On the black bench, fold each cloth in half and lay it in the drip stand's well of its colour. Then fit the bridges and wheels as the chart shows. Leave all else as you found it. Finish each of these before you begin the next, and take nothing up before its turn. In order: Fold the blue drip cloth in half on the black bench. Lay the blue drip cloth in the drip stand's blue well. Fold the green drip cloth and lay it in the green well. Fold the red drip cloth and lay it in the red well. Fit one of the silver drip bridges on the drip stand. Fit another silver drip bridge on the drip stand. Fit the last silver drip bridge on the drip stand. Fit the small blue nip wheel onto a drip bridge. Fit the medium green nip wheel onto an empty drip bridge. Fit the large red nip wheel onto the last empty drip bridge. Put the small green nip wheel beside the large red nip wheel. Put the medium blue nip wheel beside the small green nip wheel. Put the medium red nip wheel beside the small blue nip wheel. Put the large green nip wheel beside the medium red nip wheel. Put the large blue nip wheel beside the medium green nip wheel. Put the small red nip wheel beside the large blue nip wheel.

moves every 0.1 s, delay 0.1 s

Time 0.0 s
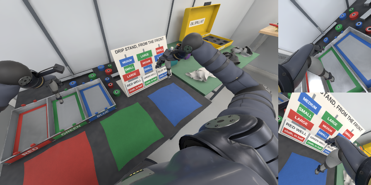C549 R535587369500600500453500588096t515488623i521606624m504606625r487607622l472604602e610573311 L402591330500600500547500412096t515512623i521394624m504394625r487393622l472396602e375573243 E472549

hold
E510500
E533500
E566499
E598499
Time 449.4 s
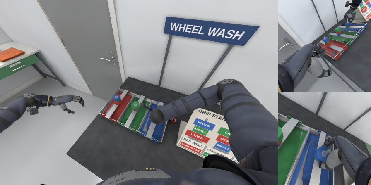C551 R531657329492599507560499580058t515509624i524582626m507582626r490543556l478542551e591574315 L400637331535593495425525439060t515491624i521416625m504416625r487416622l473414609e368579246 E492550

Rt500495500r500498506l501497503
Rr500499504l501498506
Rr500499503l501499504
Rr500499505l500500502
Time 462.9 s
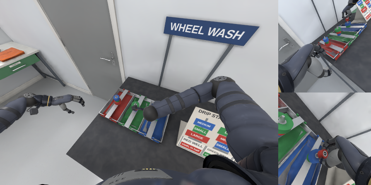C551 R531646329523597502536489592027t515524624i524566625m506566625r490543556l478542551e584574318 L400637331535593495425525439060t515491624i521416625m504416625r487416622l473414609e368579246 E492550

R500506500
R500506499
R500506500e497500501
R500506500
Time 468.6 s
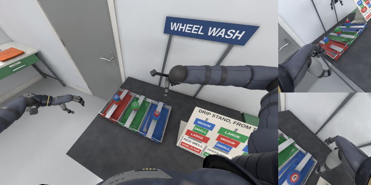C551 R543611353501600500526500597096t515488623i524606624m506606626r490540566l479539559e613550303 L400637331535593495425525439060t515491624i521416625m504416625r487416622l473414609e368579246 E492550

hold
hold
hold
hold
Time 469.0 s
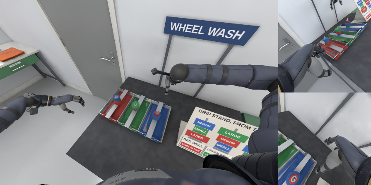C551 R544610354500600500526500597096t515488623i524606624m506606626r490540566l479539559e613550302 L400637331535593495425525439060t515491624i521416625m504416625r487416622l473414609e368579246 E492550

hold
hold
hold
hold
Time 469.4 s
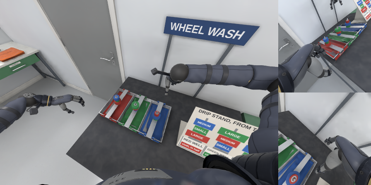C551 R544610354500600500526500597096t515488623i524606624m506606626r490540566l479539559e613550302 L400637331535593494425525439060t515491624i521416625m504416625r487416622l473414609e368579246 E492550

hold
hold
hold
hold
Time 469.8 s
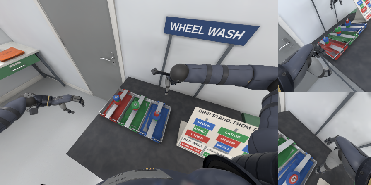C551 R544610354500600500526500597096t515488623i524606624m506606626r490540566l479539559e613550302 L400637331535593494425525439060t515491624i521416625m504416625r487416622l473414609e368579246 E492550

done
